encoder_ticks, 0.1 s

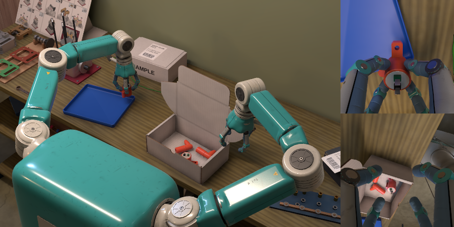R joints 105 68 -77 104 116 -86 -89, 450 -200 199, 2 17 -99, -86 51 7, 60, tips 0 -37 123, 37 0 123, 0 37 123, -36 0 123. L joints 95 57 -91 61 107 -83 -122, 601 354 79, 1 -1 -100, 81 59 0, 29, tips 0 22 123, 22 0 123, 0 -21 123, -21 0 123. Torso joints 329. Base. Camera -624 -695 1296, 63 43 -64, 56 -83 -1
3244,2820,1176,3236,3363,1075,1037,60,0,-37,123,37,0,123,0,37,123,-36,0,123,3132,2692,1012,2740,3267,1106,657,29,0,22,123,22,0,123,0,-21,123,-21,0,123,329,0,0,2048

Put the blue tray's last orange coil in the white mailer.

3246,2820,1177,3236,3364,1073,1037,61,0,-37,124,37,0,123,0,37,123,-37,0,123,3175,2714,1010,2804,3279,1083,703,15,0,3,114,-6,0,108,0,6,108,4,0,109,328,0,0,2048
